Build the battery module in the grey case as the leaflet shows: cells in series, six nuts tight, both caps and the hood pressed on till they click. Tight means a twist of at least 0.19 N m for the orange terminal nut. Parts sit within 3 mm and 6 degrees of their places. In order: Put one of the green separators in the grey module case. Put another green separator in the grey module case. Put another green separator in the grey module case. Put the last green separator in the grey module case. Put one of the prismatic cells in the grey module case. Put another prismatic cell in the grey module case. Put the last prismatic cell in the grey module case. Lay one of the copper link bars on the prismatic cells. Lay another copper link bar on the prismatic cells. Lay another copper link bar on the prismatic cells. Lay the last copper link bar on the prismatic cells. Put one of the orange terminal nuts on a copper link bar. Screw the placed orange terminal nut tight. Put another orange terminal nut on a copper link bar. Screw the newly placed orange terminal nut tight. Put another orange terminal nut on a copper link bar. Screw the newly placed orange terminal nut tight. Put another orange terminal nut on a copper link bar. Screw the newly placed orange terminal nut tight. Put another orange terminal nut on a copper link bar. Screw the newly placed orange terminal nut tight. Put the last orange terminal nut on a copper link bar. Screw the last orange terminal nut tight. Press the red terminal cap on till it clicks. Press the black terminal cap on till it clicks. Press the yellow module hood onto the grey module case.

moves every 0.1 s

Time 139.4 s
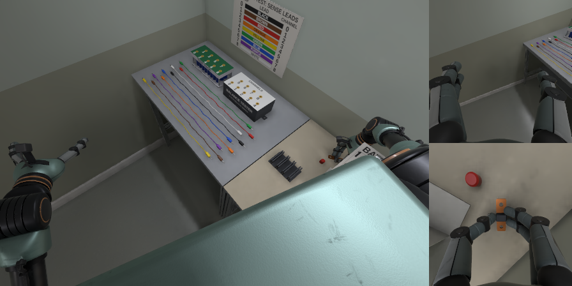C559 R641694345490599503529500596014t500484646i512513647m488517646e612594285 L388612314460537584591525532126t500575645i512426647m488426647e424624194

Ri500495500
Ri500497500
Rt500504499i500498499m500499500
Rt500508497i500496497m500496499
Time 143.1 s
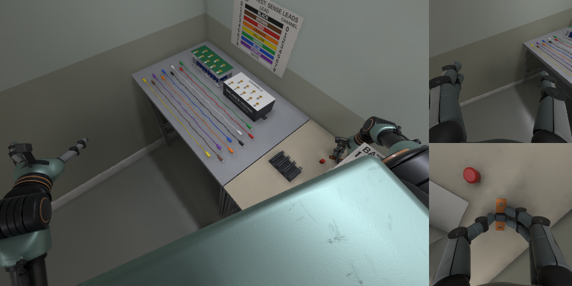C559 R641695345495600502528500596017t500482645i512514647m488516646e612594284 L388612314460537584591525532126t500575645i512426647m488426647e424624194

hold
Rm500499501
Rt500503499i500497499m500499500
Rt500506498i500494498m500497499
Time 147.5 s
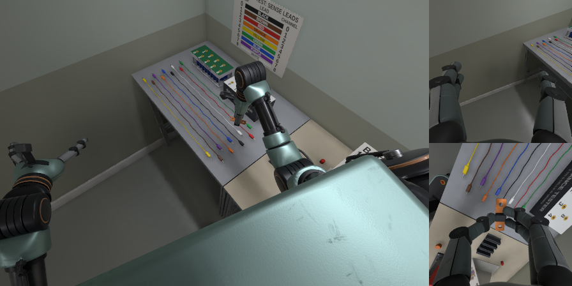C559 R524650366497599512527489596013t500484645i512512646m488515646e555621291 L388612313460537584591525532126t500575645i512426647m488426647e425624193

R501500500
hold
hold
hold
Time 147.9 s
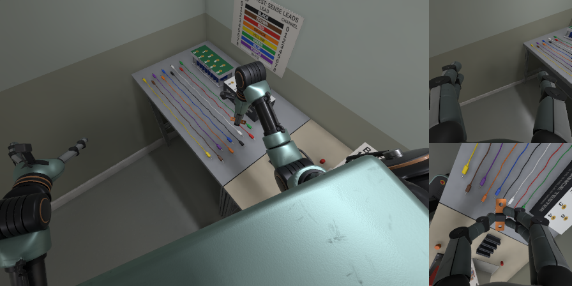C559 R524650366497599512527489596013t500484645i512512646m488515646e555621291 L388612313460537584591525532126t500575645i512426647m488426647e425624193

B499500498
B496501489
B492503475
B487505460
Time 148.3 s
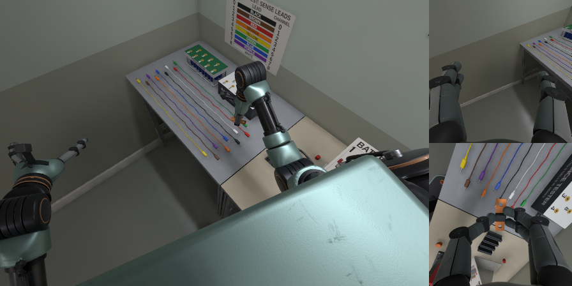C559 R524650366497599512527489596013t500484645i512512646m488515646e555621291 L389612313460537584591525532126t500575645i512426647m488426647e425624192

B483507446
B480508436
B478509429
B476509425
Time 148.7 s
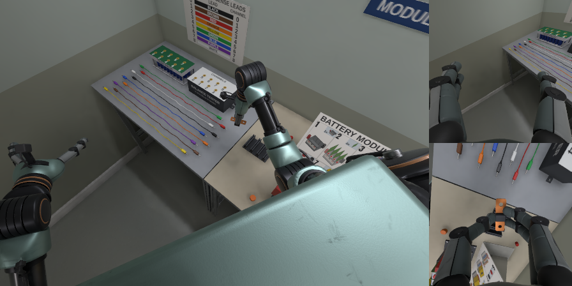C559 R524650366497599512527489596013t500484645i512512646m488515646e553621294 L388612313460537584591525532126t500575645i512426647m488426647e425624192

B476510424
B478509428
B480509433
B483507445
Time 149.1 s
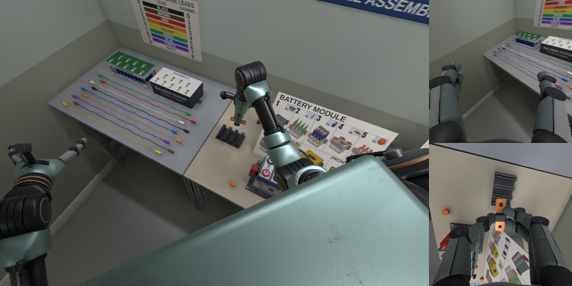C559 R524650367497599512527489596013t500484645i512512646m488515646e553621294 L388612314460537584591525532126t500575645i512426647m488426647e425624193

B486505455
B491503471
B496501486
hold
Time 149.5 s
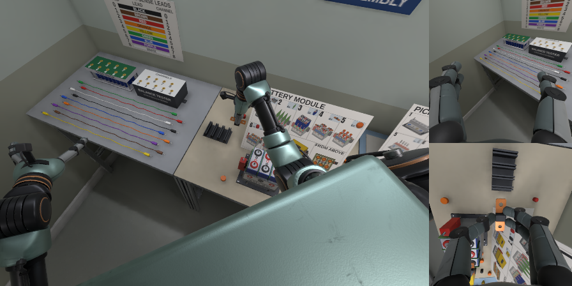C559 R524650367497599513527489596013t500484645i512512646m488515646e555621292 L388612314460537584591525532126t500575645i512426647m488426647e424624194

hold
hold
hold
hold
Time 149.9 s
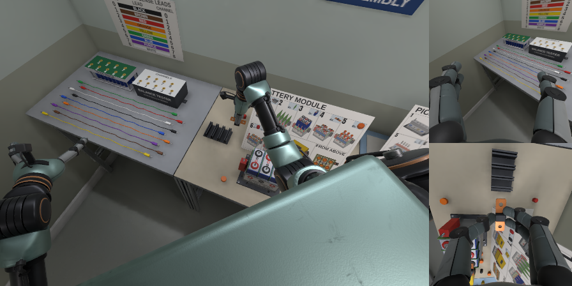C559 R524650366497599512527489596013t500484645i512512646m488515646e555621291 L388612313460537584591525532126t500575645i512426647m488426647e425624193

hold
hold
Ri500496499m500493498
hold
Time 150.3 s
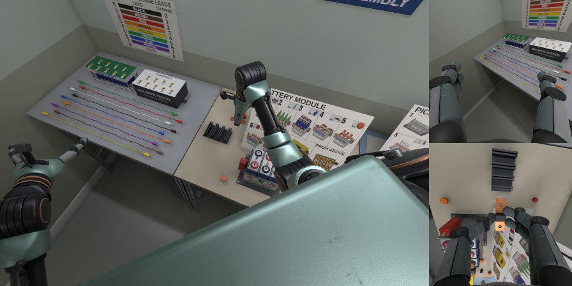C559 R524650366497599512527489596013t500484645i512512646m488515646e555621291 L388612313460537584591525532126t500575645i512426647m488426647e425624193

hold
R506499490
R512499480499500500500
R518500470
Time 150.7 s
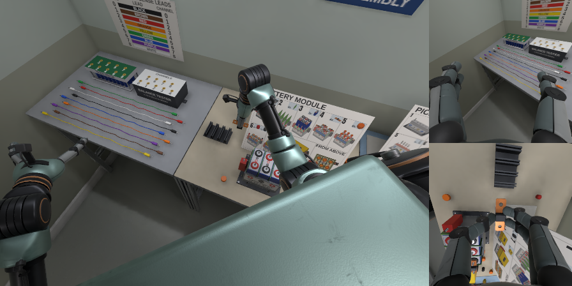C559 R527650361497599512527489596013t500484645i512512646m488515646e559622288 L389612313460537584591525532126t500575645i512426647m488426647e425624193

R522500464499500501500
R526500458498500501500
R528500455497500501500
R528500454496500500500
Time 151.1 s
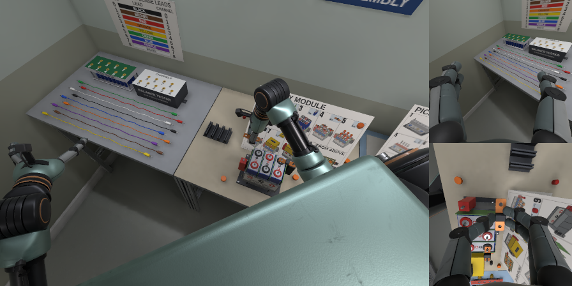C559 R537650344496599509527492596013t500484645i512512646m488515646e576622278 L388612314460537584591525532126t500575645i512426647m488426647e424624193

R529501454495501500500
R528501455
R527501457497500501500
R524504460497500501500
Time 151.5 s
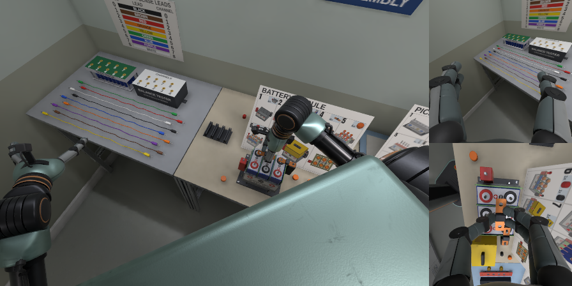C559 R548651326496600505527496596013t500484645i512512646m488515646e604608269 L388612314460537584591525532126t500575645i512426647m488426647e424624194

R521508465496500501500
R513513477
R507515487
R501510495499500500500
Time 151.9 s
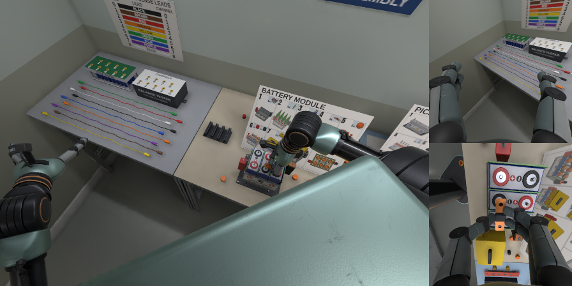C559 R553657317495600502527499596013t500484645i512512646m488515646e618592268 L388612314460537584591525532126t500575645i512426647m488426647e424624194

R500503498
R500500499
hold
hold
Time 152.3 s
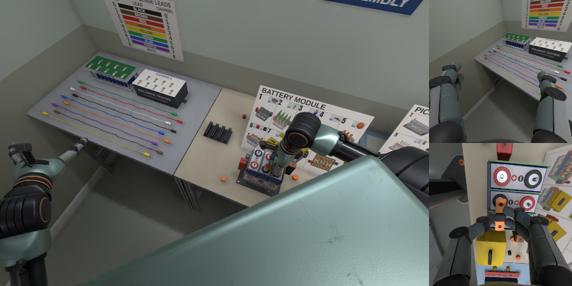C559 R553657317495600501527500596013t500484645i512512646m488515646e618594267 L388612314460537584591525532126t500575645i512426647m488426647e424624194

hold
R501500498503501500500
R501501496505501500500
R500502496
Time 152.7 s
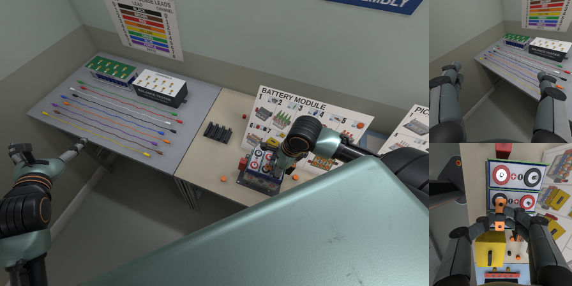C559 R554658317495600506528496596013t500484645i512512646m488515646e619592266 L388612314460537584591525532126t500575645i512426647m488426647e424624194

R499502498
R500503499
R500505499
R500505499
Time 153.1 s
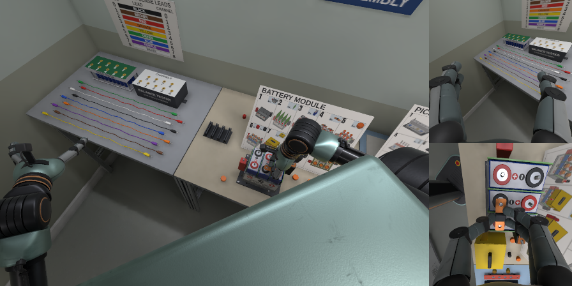C559 R554660317495600506528496596013t500484645i512512646m488515646e618594264 L388612314460537584591525532126t500575645i512426647m488426647e424624194

R500506499
R500505499
R500504499
R500502499
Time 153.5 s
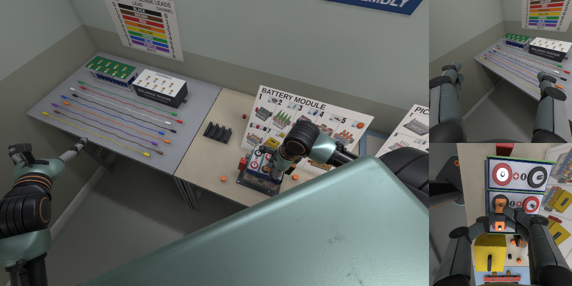C559 R553662317495600506528496596013t500484645i512512646m488514646e616597261 L388612314460537584591525532126t500575645i512426647m488426647e424624194

hold
hold
R500500499t500504498i500497499m500495498
R500499499t500501500i500499500m500498500
Rt500499500i500501500m500501500
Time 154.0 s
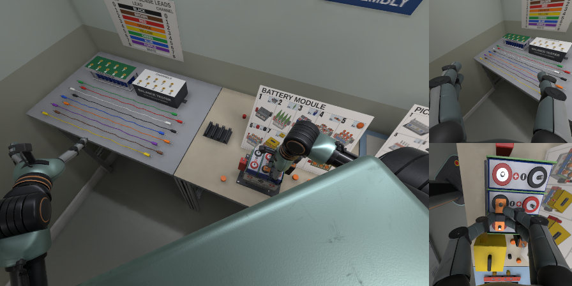C559 R553662317495600506528496596014t500483645i512512646m488515647e616597261 L388612314460537584591525532126t500575645i512426647m488426647e424624194

R500498499t500498500i500503500m500502500
R500493499t500497500i500504500m500504500
R500488499500498500500t500496500i500505500m500505500
R500485499500489499500i500507500
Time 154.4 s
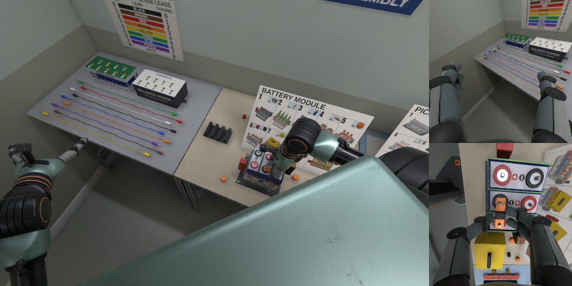C559 R554659317495600506526496597021t500479645i512516646m488519647e618594264 L388612314460537584591525532126t500575645i512426647m488426647e424624194

R500485499500478498500t500497500i500506500m500504500
R500486499500466497500i500505500
R500488499499458497500
R500489499499455497500
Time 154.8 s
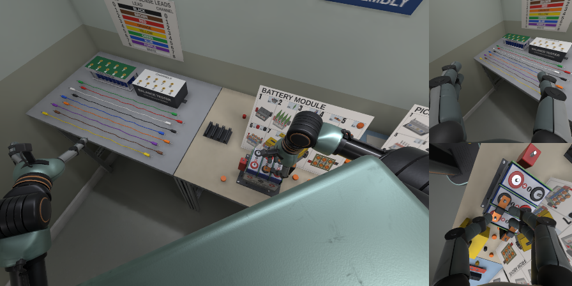C559 R553654317497600503476496597028t500477645i512522646m488522647e620590269 L388612314460537584591525532126t500575645i512426647m488426647e424624194

R500489499499455497500
R500490499499459498500
R499491499499464498500
R500493499499472499500
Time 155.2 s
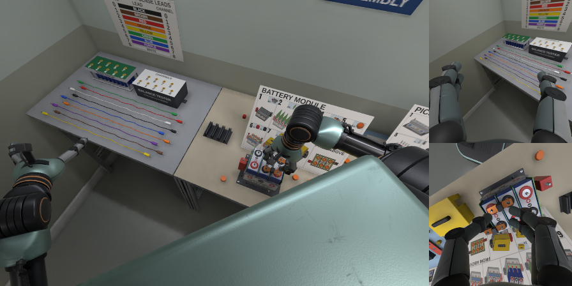C559 R553650317499600501428499569028t500477645i512522646m488522647e620589272 L388612314460537584591525532126t500575645i512426647m488426647e424624194

R500495499499481499500
R501497499500490499500
R500498499500497500500
R500499498
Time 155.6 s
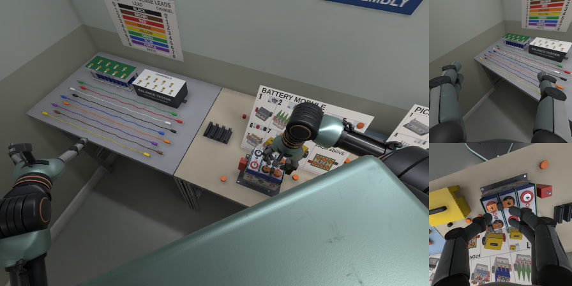C559 R554649317500600500419500559028t500477645i512522646m488522647e620589273 L388612314460537584591525532126t500575645i512426647m488426647e424624194

hold
B500499500
B496494504
B490484512
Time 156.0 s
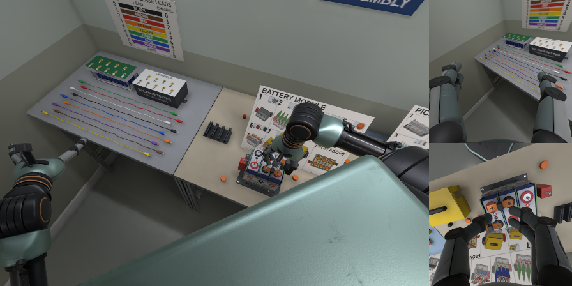C559 R554649317500600500420500560028t500477645i512522646m488522647e620589272 L389612314460537584591525532126t500575645i512426647m488426647e425624194

B484472520
B478460528
B473452533
B470447537
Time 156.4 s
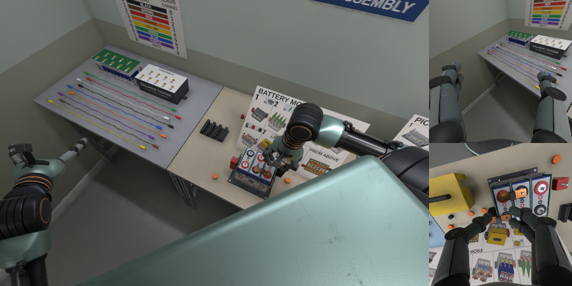C559 R554649317500600500420500560028t500477645i512522646m488522647e618588272 L389612313460537584591525532126t500575645i512426647m488426647e422624195

B469444540
B469443541
B471446538
B474452534
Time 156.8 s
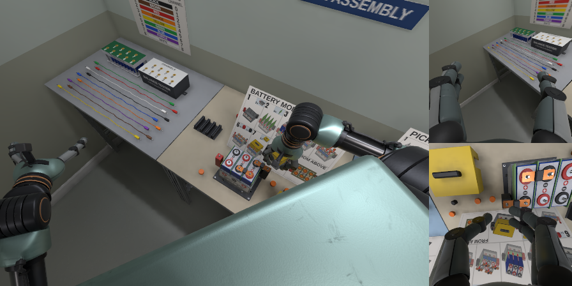C559 R553649317500600500420500560028t500477645i512522646m488522647e617589272 L388612314460537584591525532126t500575645i512426647m488426647e420624196

B478461528
B483470521
B489482513
hold
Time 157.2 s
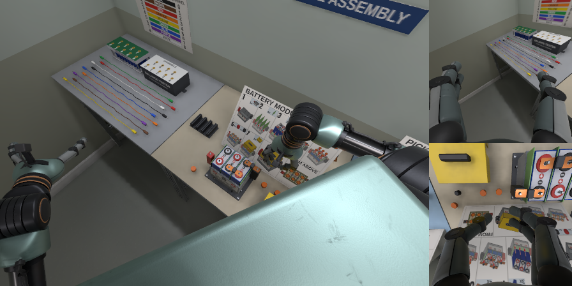C559 R552649317499600500420499560028t500477645i512522646m488522647e617590273 L387611314460537584591526532126t500575645i512426647m488426647e421624194

hold
hold
hold
hold
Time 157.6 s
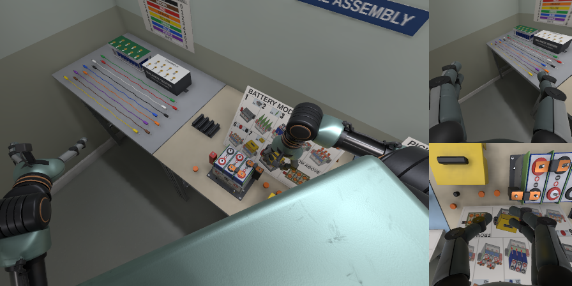C559 R554649317500600500420500560028t500477645i512522646m488522647e621589272 L389612314461537584591525532126t500575645i512426647m488426647e426624194

hold
hold
hold
hold
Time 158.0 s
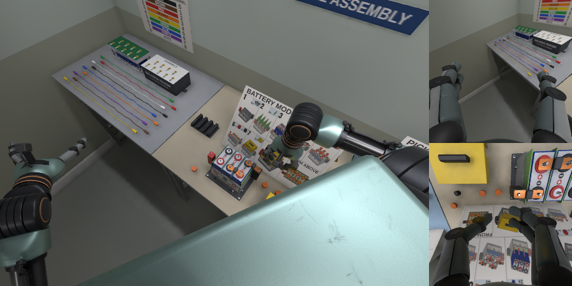C559 R553649317500600500420500560028t500477645i512522646m488522647e619589273 L388612314460537584591525532126t500575645i512426647m488426647e424624194

hold
R504492507500500498500
R511484515499500496500
R518478526499500494500
